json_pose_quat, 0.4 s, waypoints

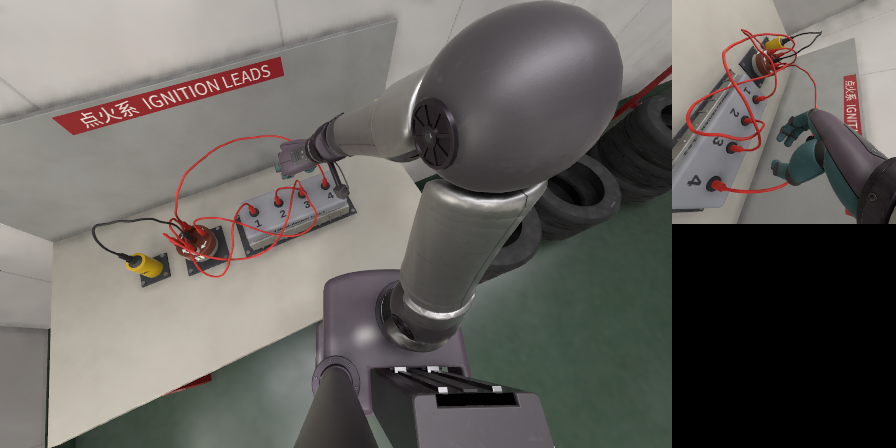R 429 246 282, 50 5 -86, -20 98 -6, 29, tips 15 25 124, 24 68 125, 6 68 125, -10 40 66, -22 39 60. Base. Camera 3 154 837, 43 -1 -90, -2 -100 0
{"arm": {"position": [0.429, 0.246, 0.282], "rotation": [0.262, -0.104, 0.959, -0.002], "gripper": 0.029, "thumb": [0.015, 0.025, 0.124], "index": [0.024, 0.068, 0.125], "middle": [0.006, 0.068, 0.125], "ring": [-0.010, 0.040, 0.066], "little": [-0.022, 0.039, 0.060]}, "base": [0.000, 0.000, 0.000]}

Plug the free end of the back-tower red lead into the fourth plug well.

{"arm": {"position": [0.417, 0.337, 0.283], "rotation": [0.069, 0.063, 0.995, -0.016], "gripper": 0.028, "little": [-0.021, 0.039, 0.059]}}
